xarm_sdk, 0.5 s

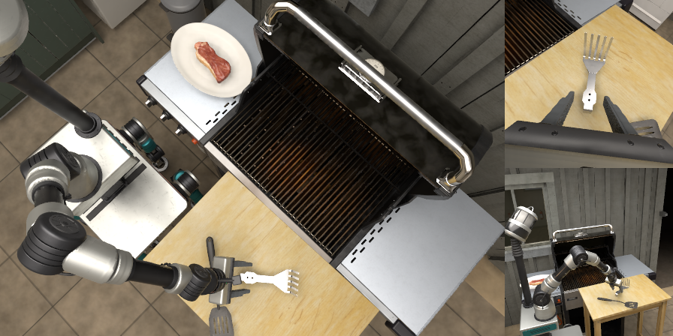R 628 153 51, 38 31 -87, 63 -78 0, 72. Camera 554 247 1248, -13 15 -98, 72 70 1
arm.set_servo_cartesian([628.2, 153.0, 50.9, -180.0, -29.6, 38.8])
arm.set_gripper_position(475)

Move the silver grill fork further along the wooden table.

arm.set_servo_cartesian([636.4, 160.0, 23.8, -180.1, -29.8, 38.7])
